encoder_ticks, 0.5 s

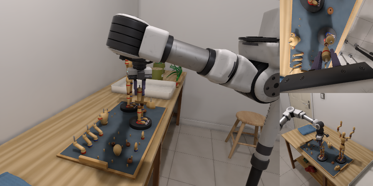R joints -27 107 94 109 75 80 -21, 655 -229 204, 0 -2 -100, -86 -50 1, 26. Torso joints 669. Base. Camera 395 523 486, 30 -89 -34, -94 -33 1
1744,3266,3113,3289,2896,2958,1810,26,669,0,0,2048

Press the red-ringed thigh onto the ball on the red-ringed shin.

1747,3256,3127,3293,2910,2946,1806,1,669,0,0,2048
